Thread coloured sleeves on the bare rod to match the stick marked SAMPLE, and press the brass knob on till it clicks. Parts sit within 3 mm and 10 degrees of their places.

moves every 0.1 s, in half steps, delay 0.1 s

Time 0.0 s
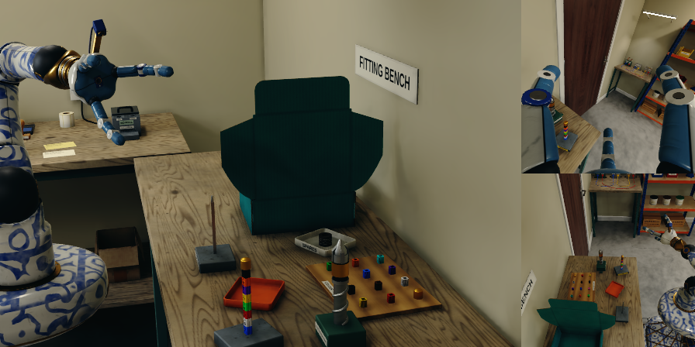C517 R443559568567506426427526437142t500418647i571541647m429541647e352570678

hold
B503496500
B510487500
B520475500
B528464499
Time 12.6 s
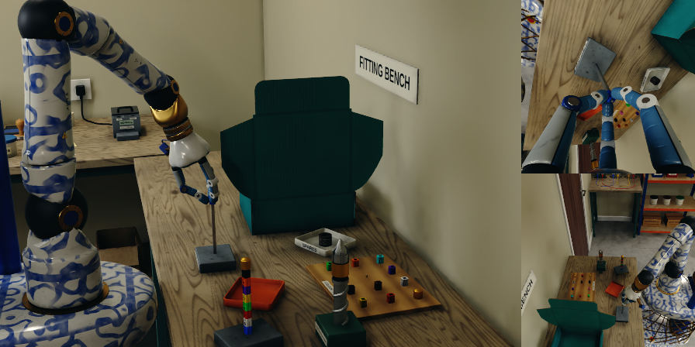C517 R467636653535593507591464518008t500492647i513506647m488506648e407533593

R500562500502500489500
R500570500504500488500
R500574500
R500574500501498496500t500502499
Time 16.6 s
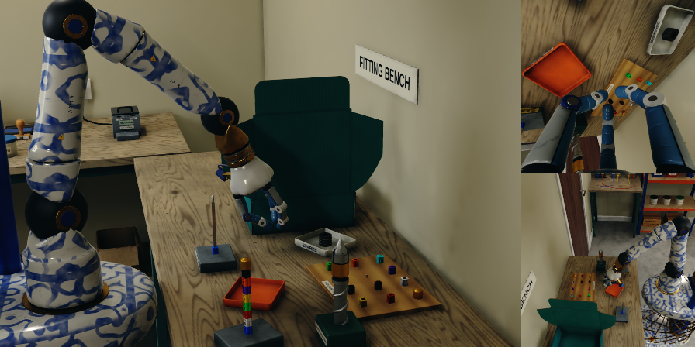C517 R507641623539592510589460523017t500491646i518510646m482510647e423536597

R605532475500498500500
R605534478500498500500
R603534481
R605534482501498498500
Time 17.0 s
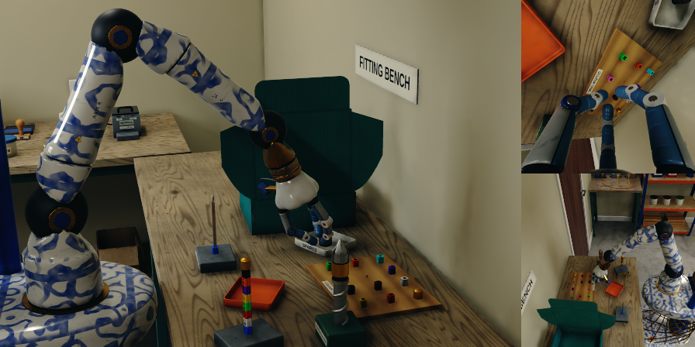C517 R529647618538592510589461524017t500491646i518510646m482510647e443544600

R605534482
R603536484500498500500
R597536487
R584534490
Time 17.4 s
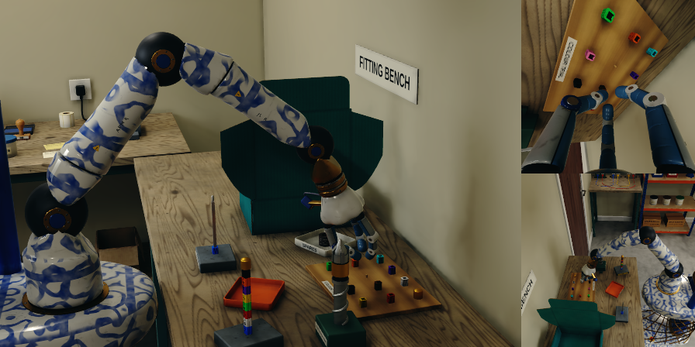C517 R551654614537592511589462525017t500491646i518510646m482510647e460557599

R561526496
R537518499
R517510500
hold
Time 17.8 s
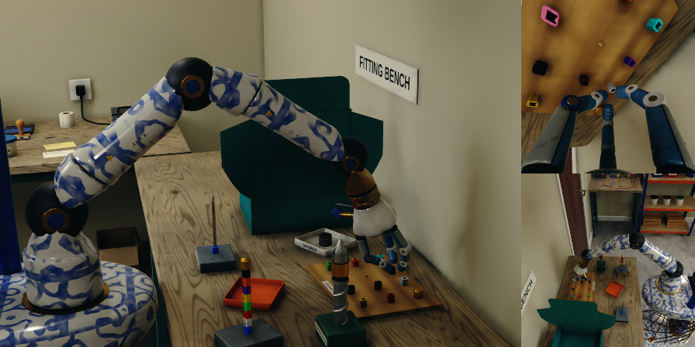C517 R562659613537592511589461525017t500491646i518510646m482510647e467564599

hold
hold
R502504501
R503508502
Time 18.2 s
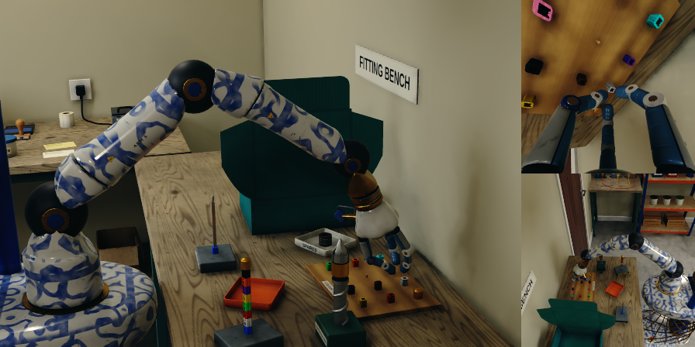C517 R563659613538592511588461525017t500491646i518510646m482510647e468564599

R506516502e509512508
R509524504
R511528505
R512526504
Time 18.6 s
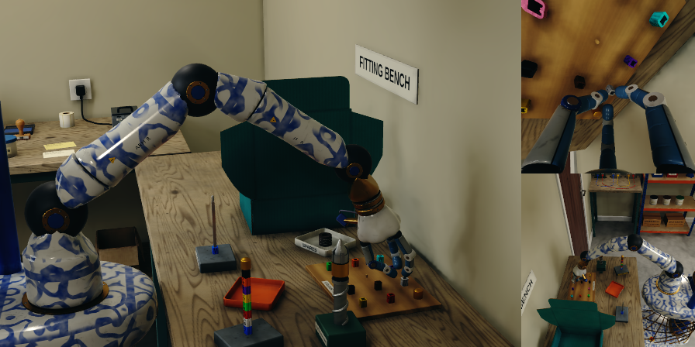C517 R564663614538592511589461525017t500491646i518510646m482510647e470568600

R508520503
R504512501
R502504501
hold
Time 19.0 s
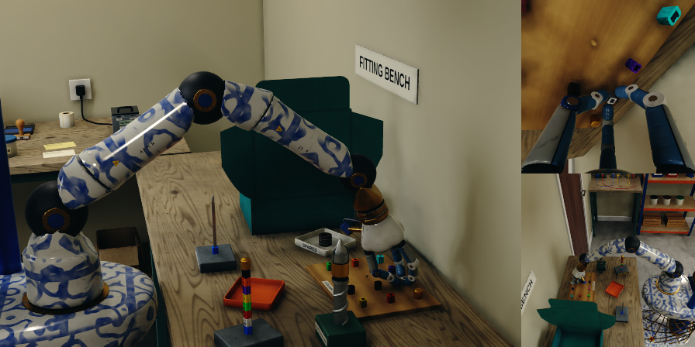C517 R566667614538592511589461525017t500492646i518510646m482510647e472570601

R500500500500498500500t500500501
hold
Rt500501501
Rt500500501
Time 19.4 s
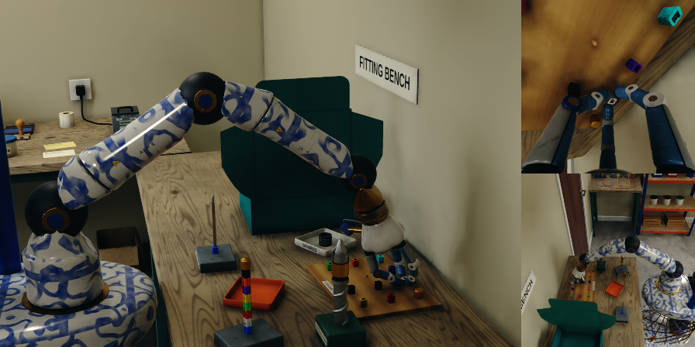C517 R566667614538592511588461526016t500493647i518510646m482510647e472570600

hold
Rt500498500i497499500m503499500
Rt500497500
Rt500498499
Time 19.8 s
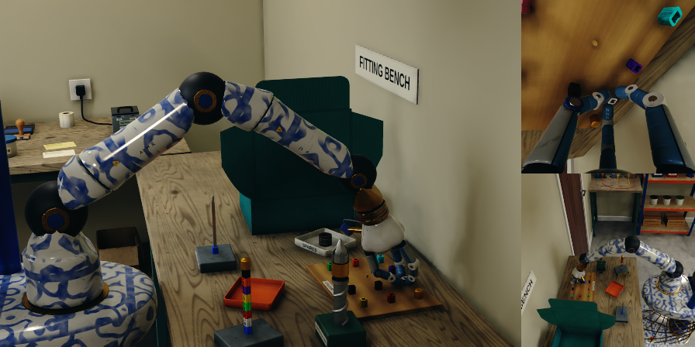C517 R566667614538592511588461526015t500493647i517510646m483510647e472570600

Rt500497499i498498500m503499500
Rt500498500i498498500m503498500
Rt500500501i498498500
Rt500502500i497499500m503498500
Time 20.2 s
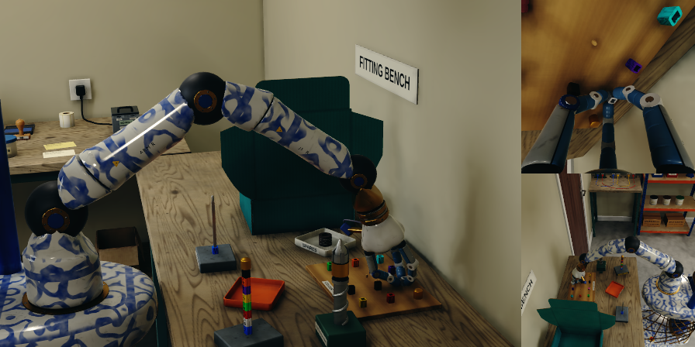C517 R566667614538592511588461526012t500491646i514508646m486508647e472570600

Rt500504500i497499500m503498500
Rt500503500
Rt500500501i497499500m504498499
Rt500499501
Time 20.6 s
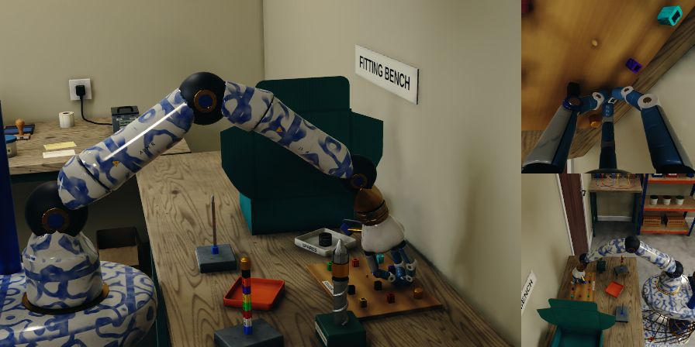C517 R566667614538592511588461526008t500493647i513508647m487507648e472570600

Rt500498501
Rt500497500i496498499
Rm504499499
Rt500497499
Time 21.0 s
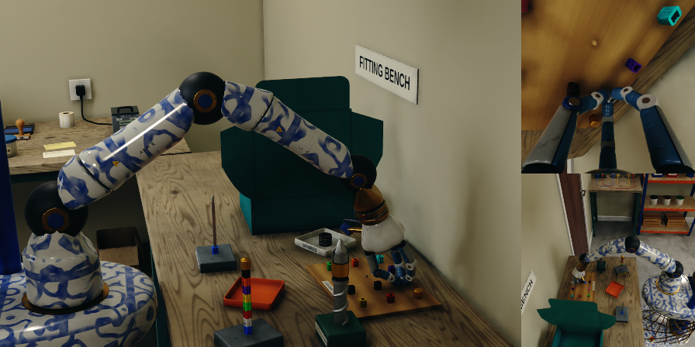C517 R566667614538592511588461526008t500491647i512507648m488506648e472570600

Rt500501500
hold
hold
hold
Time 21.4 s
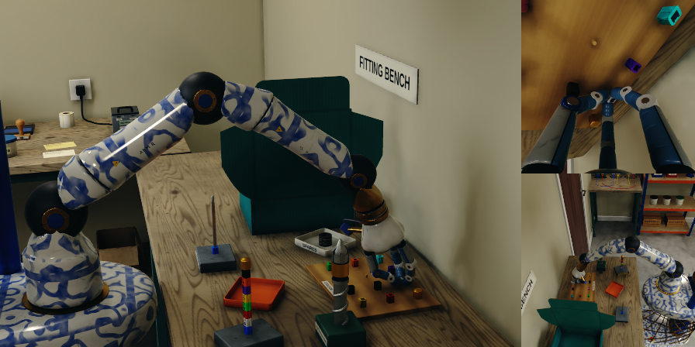C517 R566667614538592511588461526008t500492647i512507648m488506648e472570600

R500490500
R499476502
R493454503
R485436504500502500500
R466424513
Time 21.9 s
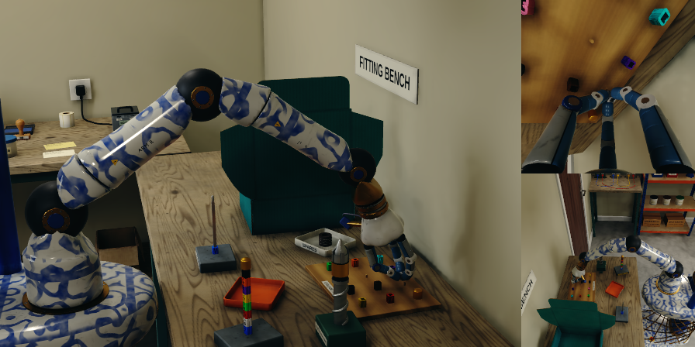C517 R565660615538592511588461526008t500492647i512506648m488506648e468565601

R449418521501502498500
R432422528
R421432530501502498500
R414444533501502498500
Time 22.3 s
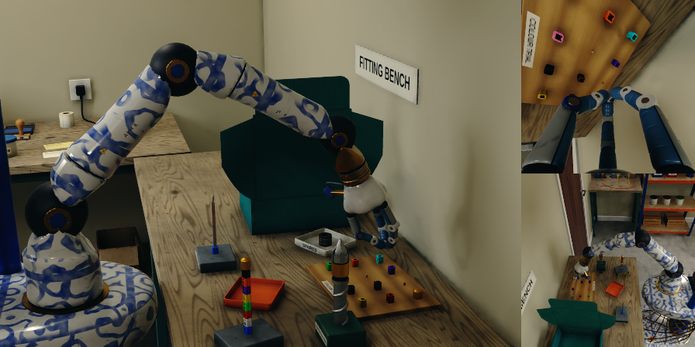C517 R555646618539591511588459524008t500492647i513506648m488506648e458555602

R410450535499502497500
R406456537499502497500
R405460539501504498500
R403464538
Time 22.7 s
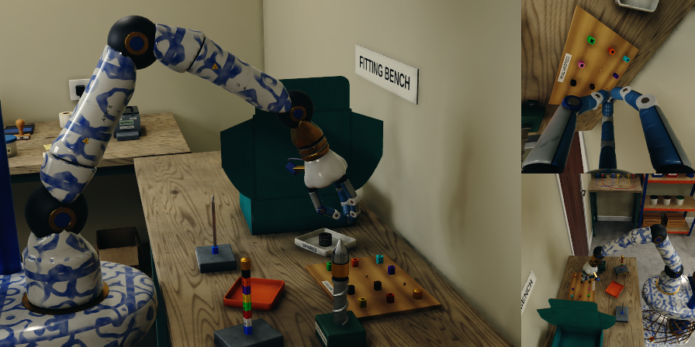C517 R537635626542590511587457523008t500492647i513506648m488506648e439543602

R402468539500502500500
R402472539499504502500
R401476541499504504500
R402478539
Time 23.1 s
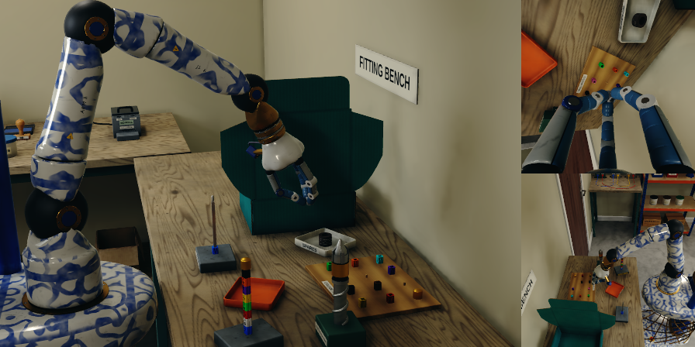C517 R514627635543590511588456520008t500492647i513506648m488506648e419535597

R402482539498502506500
R401484541498502506500
R400488543498502506500
R398492542499502504500
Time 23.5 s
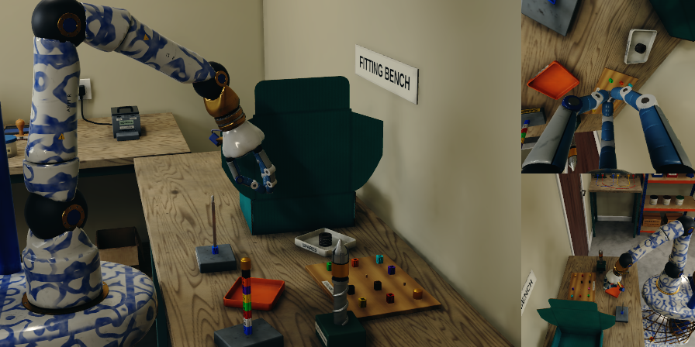C517 R493624643540591510589459519008t500492647i513506648m488506648e409533590

R401496541499502504500
R408504538
R418512534
R445516523
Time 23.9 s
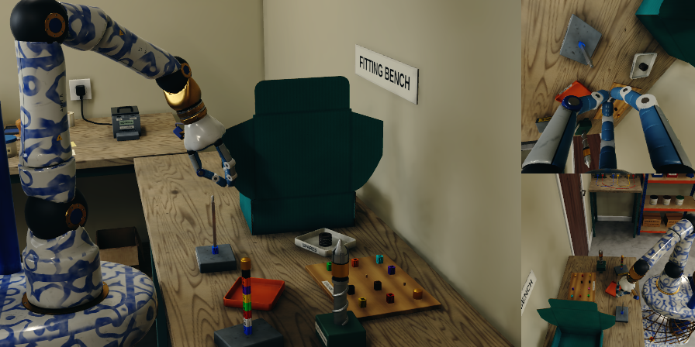C517 R473624651539592509590460518008t500492647i513506648m488506648e403533586

R469516513
R487512505
hold
hold
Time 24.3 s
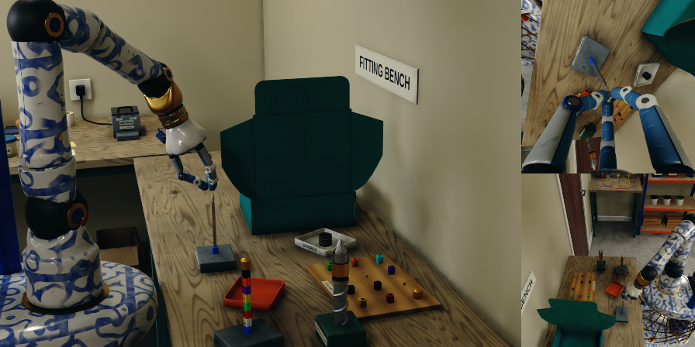C517 R467627654538592509590461518008t500492647i513506648m488506648e403533587

hold
R503504499499502504500
R504508501500502507500
R504512501500500507500
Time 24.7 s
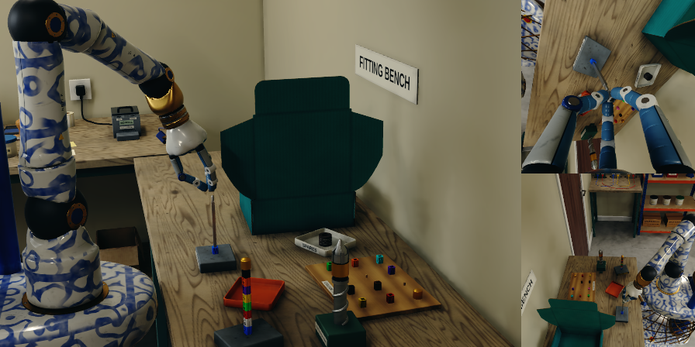C517 R467628654535593509591464517008t500492647i513506648m488506648e404533588

R503514499
R501516498
R501518498
R500520500
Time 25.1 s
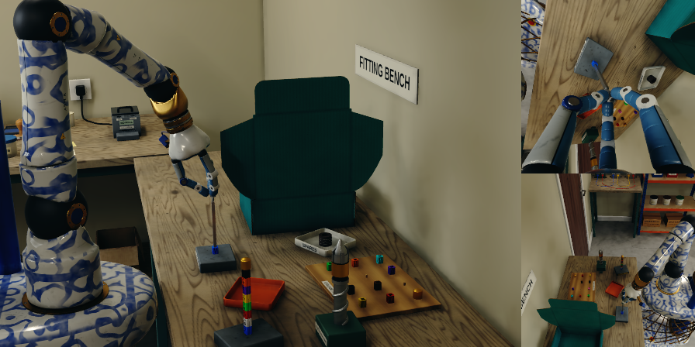C517 R467630654534594509592465518008t500492647i513506648m488506648e405533589

R500520500
R500526500501500498500
R500538500501500496500
R500552500501500491500
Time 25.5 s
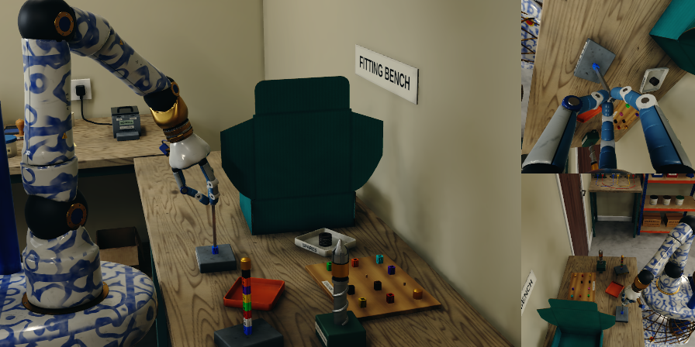C517 R467637653535593509592464518007t500492647i513506648m488506648e407533592

R500564500504500488500
R500570500502500489500
R500570500501500491500
R500562500
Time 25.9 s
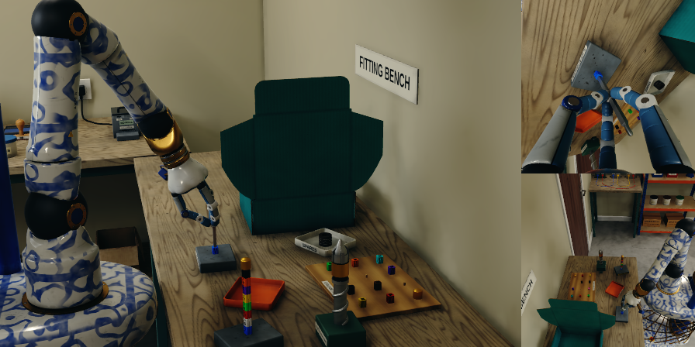C517 R467651654542590510589457517007t500492647i513506648m488506648e412535601

R500550500
R500534500t500501499
R500520500
R500510500
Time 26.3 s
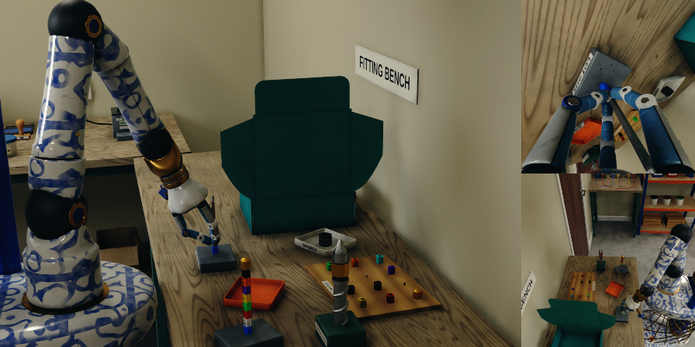C517 R467659654543590510588456517007t500492646i512506648m488506648e415537607

hold
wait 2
Rt500500501i503501500m497501500
Rt500501501
Ri502502500m498502500
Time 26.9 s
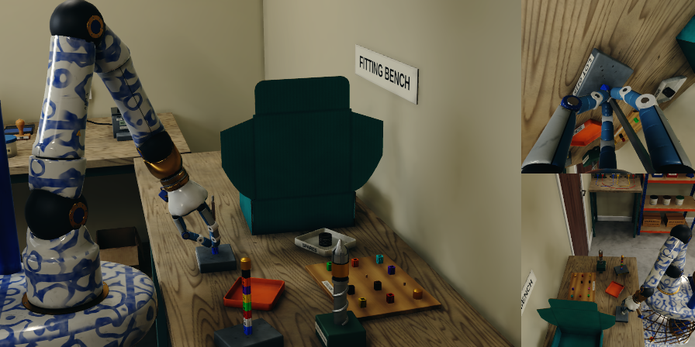C517 R467660654543590510588456517009t500492647i514506648m486506648e415537608

Rt500502500i502502500m498502500
Rt500502499i503502500m497502500
Rt500501498
Rt500499498
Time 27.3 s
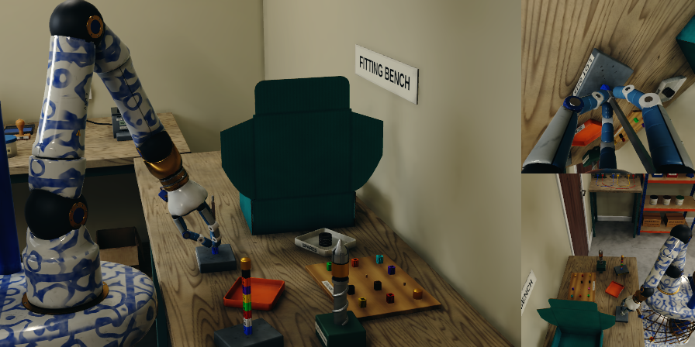C517 R467660654543590510588456517014t500492647i517508648m483508648e415537608

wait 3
Rt500501501
hold
R498498499
R489496498t500501500
R479490495t500501500
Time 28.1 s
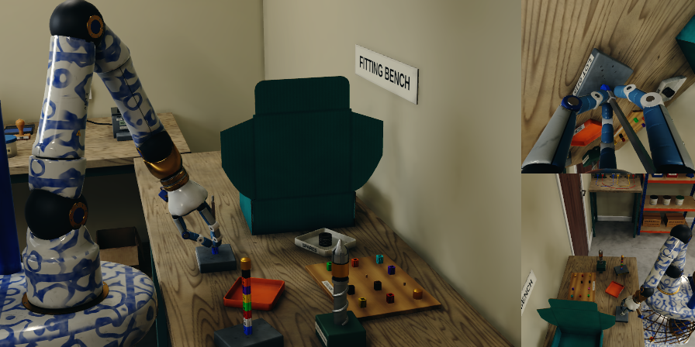C517 R467659654543590510588456517015t500492647i518509648m483509648e415536607

R468474493
R469454488i500501499m500501499
R478428480500498500500m499502499
R490410469499498502500
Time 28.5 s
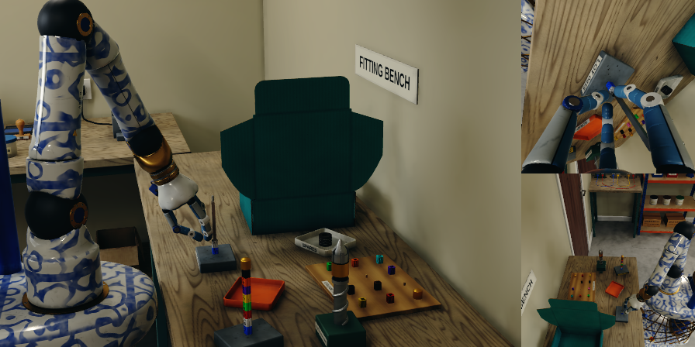C517 R462654652543590510588456517015t500492647i518509647m483509648e411535601

R507406454i501501500
R527416441e462502403
R549442432499498502500
R567468427498498503500
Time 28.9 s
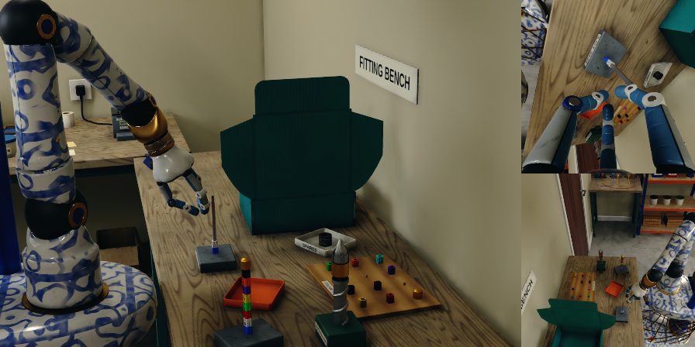C517 R464634641542590511588457518017t500493647i518510647m482511647e400534576

R582490430498498503500
R590506436
R594518441497498501500
R596524445
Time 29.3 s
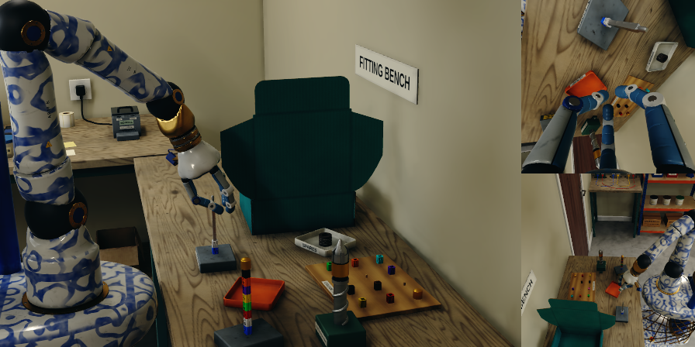C517 R481633628540591512589459520017t500493647i518510647m482511647e403533578

R597530448500498500500
R599532449500498500500
R600532450498498499500
R601532453
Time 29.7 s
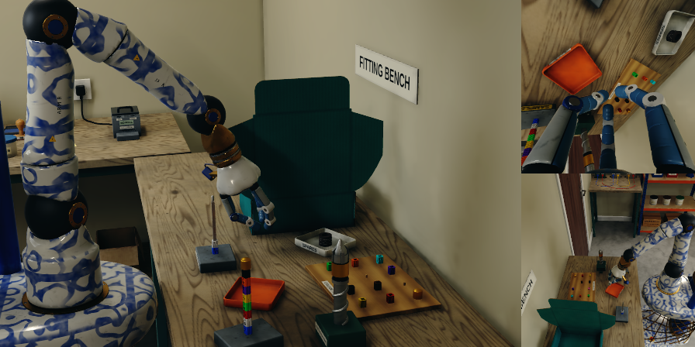C517 R501639617538592512589460522017t500493647i518510647m482511647e415534594

R601534453498498499500
R601536453
R600538455500498500500
R598538456500498500500
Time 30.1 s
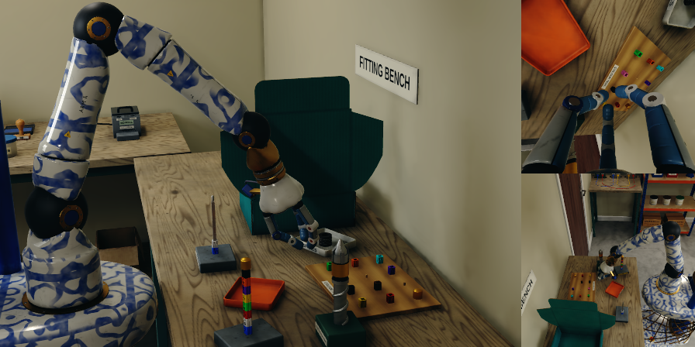C517 R519645609538592511589460524017t500493647i518510647m482511647e430539603

R598538456
R597538458
R589538462498498499500
R579536467
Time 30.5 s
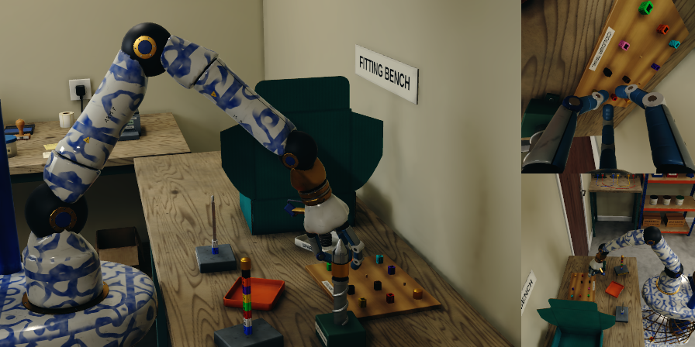C517 R542653599537592511589461525017t500493647i518510647m482511647e454552603

R558528477
R536520486e533530498
R516510494e515516503
R507504497
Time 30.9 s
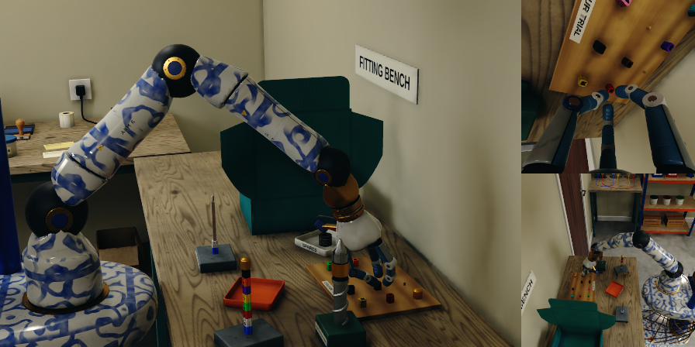C517 R552659595537592511589461526017t500493647i518510647m482511647e462559603

R501500498500500500500
hold
hold
R500504500
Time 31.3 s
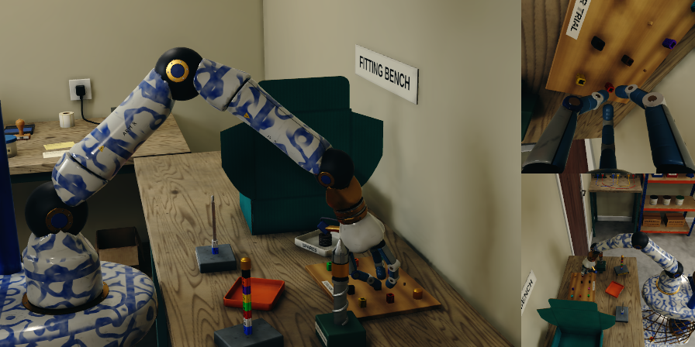C517 R553659595537592511589461526017t500493647i518510647m482511647e462559603

R503510499
R506518502
R511524502500502500500
R511528502
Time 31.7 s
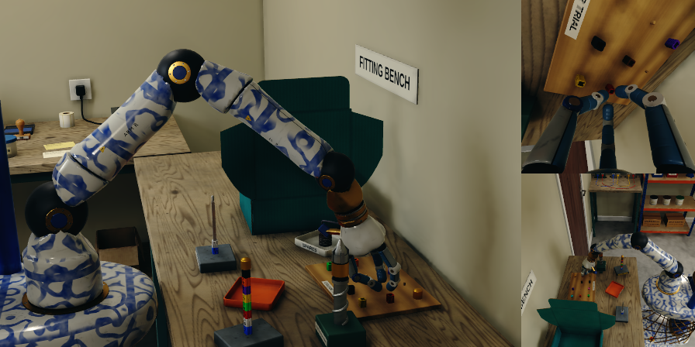C517 R554662595537592511589461526017t500493647i518510647m482511647e464561603

R511528502
R508520503
R504514501
hold
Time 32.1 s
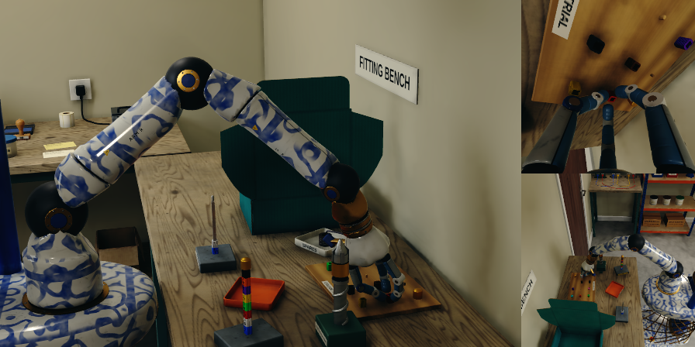C517 R556667596537592511589462525017t500493647i518510647m482511647e467564603

Rt500499500
hold
Rt500497501
Rt500496501
Rt500496501
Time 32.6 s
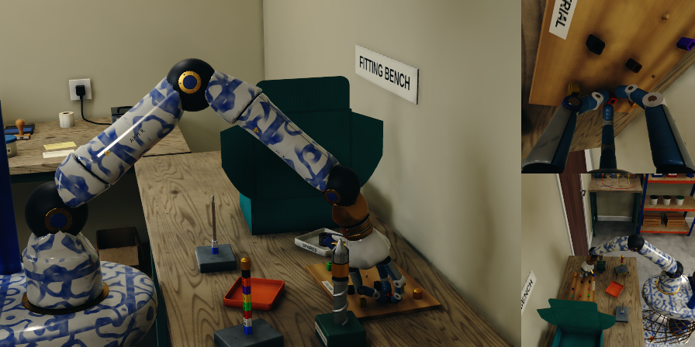C517 R556667595537592511589461525017t500492646i518510647m482511647e467564603

hold
Ri497499500m503499500
Rt500500501
Rt500502500m503498500
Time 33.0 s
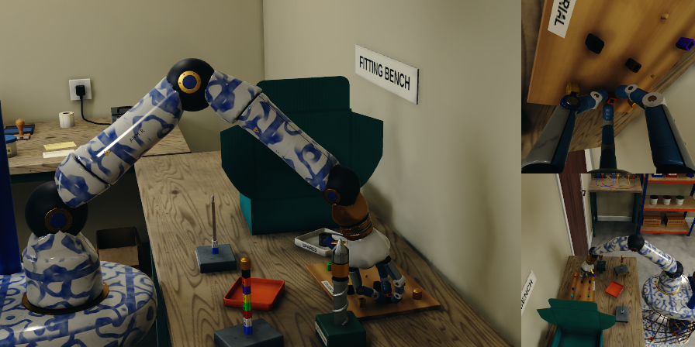C517 R556667595537592511589461525016t500491646i517510647m483510647e467564603

Rt500504500i497499500m502498500
Ri497498500m502498500
Rt500501500m503498500
Rt500498500i497498500
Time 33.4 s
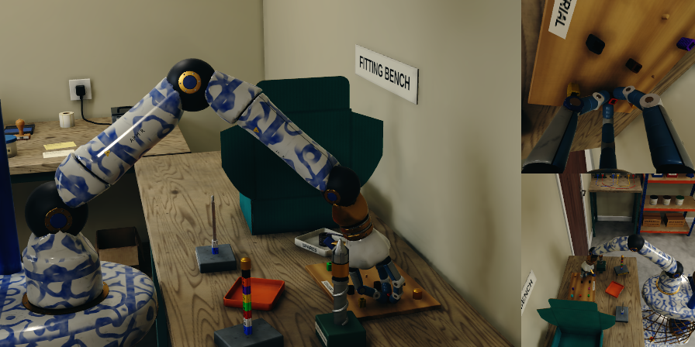C517 R556667595537592511589461525009t500494646i514508647m485508647e467564603

Rt500496500i497498499m503498499
Ri496498499m503499500
Rt500498501i496498499m503499500
hold
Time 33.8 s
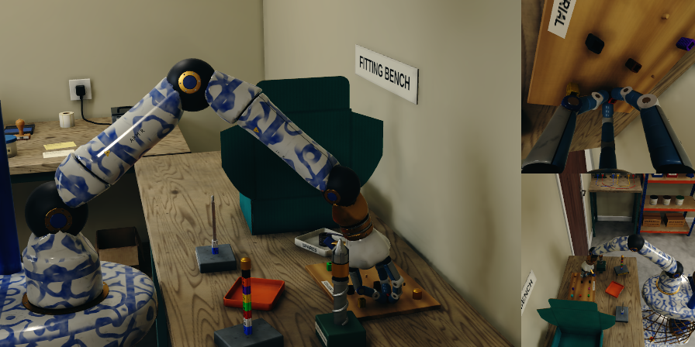C517 R556667595537592511589461525008t500492646i512506647m487507647e467564602

Rt500500501
Ri497500499m504499499
hold
hold
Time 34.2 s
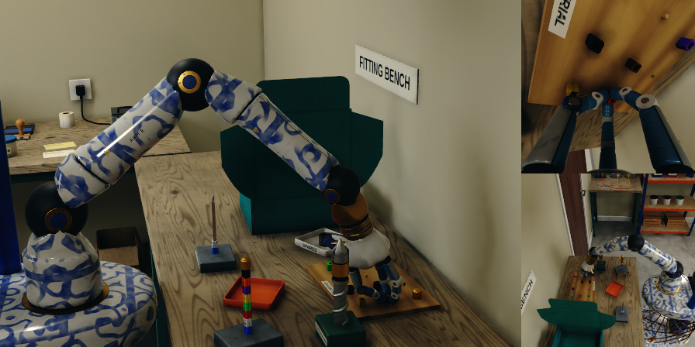C517 R556667595537592511589461525008t500492647i512506647m487507648e467564603

hold
hold
hold
hold
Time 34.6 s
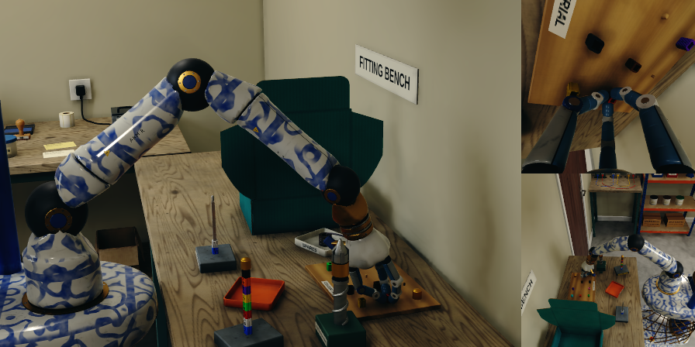C517 R556667595537592511589461525007t500492647i512506647m487507648e467564603

hold
R500490500
R499476502500502500500
R495456504
R487438508
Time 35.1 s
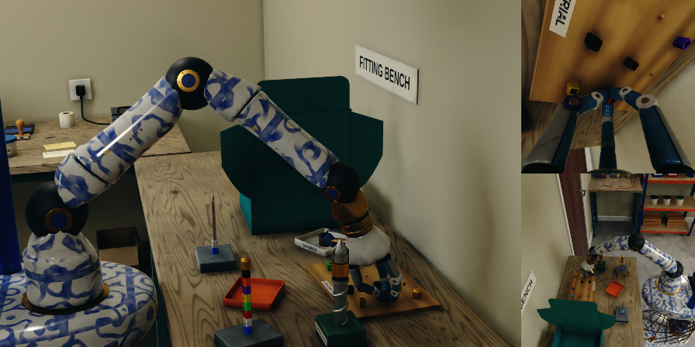C517 R556665596537592511589461524008t500492647i512506647m487507648e466563603

R470424518
R454418531501502498500
R438422540
R430432544499502497500
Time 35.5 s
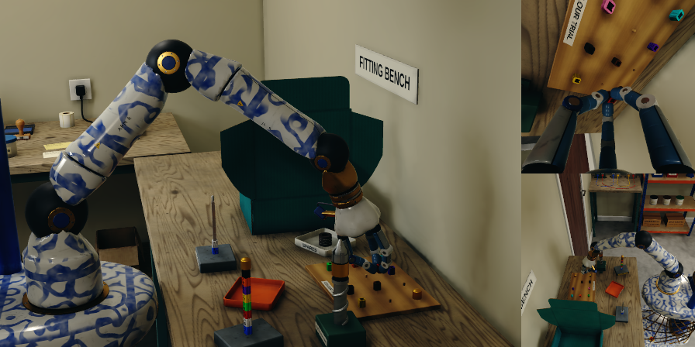C517 R548648600538592511589460523008t500492647i512506647m487507648e451551605

R424442550499502497500
R419450554501502498500
R416456554501502498500
R415460556501502498500e411464492
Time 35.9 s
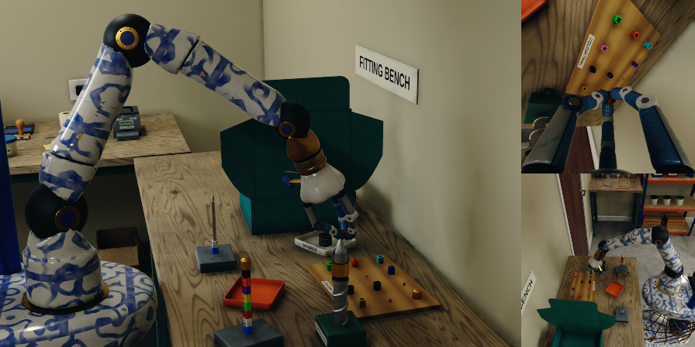C517 R532636611541591511588458522008t500492647i512506647m487507648e432540605

R414464557501502498500
R413470559500502500500
R413472559499502502500
R413476559499502504500
